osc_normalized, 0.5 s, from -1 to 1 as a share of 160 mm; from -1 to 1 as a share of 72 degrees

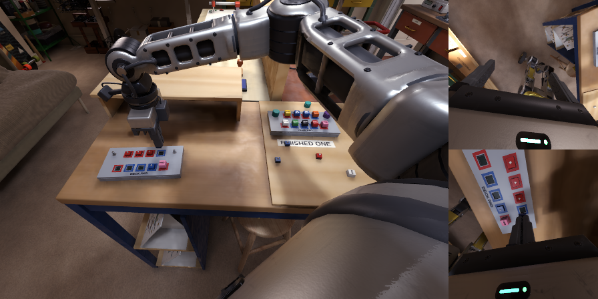R 491 -100 72, 0 0 -100, 85 -52 0, 2. L 291 341 315, 0 0 -100, 30 -96 0, 110. Base. Head -34 49. Camera 105 -44 435, 55 -37 -75, -56 -83 0

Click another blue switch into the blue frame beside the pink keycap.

[0.006, 0.010, -0.013, 0.004, -0.001, 0.001, 1.00, 0.000, 0.000, 0.000, 0.000, 0.000, 0.000, -1.00, 0.000, 0.000, 0.000, 0.000, 0.000]
